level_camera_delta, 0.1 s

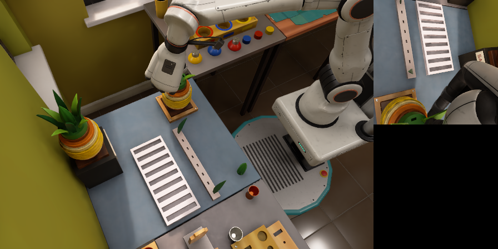R -21 769 588, -2 87 50, -35 46 -81, 0, tips 21 55 176, 23 74 178, 9 64 89, -15 61 79, -31 60 72. Base. Camera 982, 3 88 48, 100 -4 0

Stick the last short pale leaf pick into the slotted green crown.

R501505499500500501501t501511496i502487495m500500500r500500500l501500500 B500500500
